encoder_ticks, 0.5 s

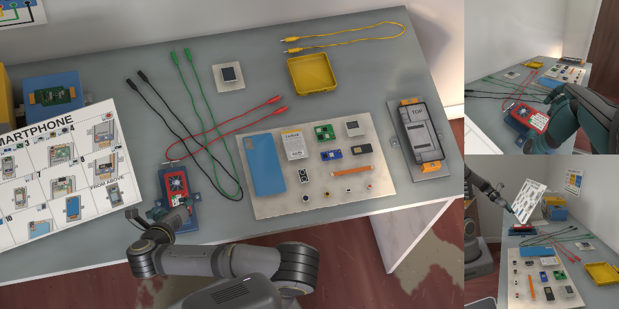R joints -43 -16 10 134 130 -83 -1, 340 88 126, 70 -5 -72, -10 -99 -3, 34, tips 13 7 92, 13 71 94, 5 37 62. Torso joints 408. Camera -240 351 1753, 34 -25 -90, -49 -87 6
1564,1865,2157,3569,3531,1103,2039,34,13,7,92,13,71,94,5,37,62,408

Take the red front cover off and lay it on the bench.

1626,1975,2098,3517,3535,1115,2045,34,12,7,92,13,72,94,5,37,62,408
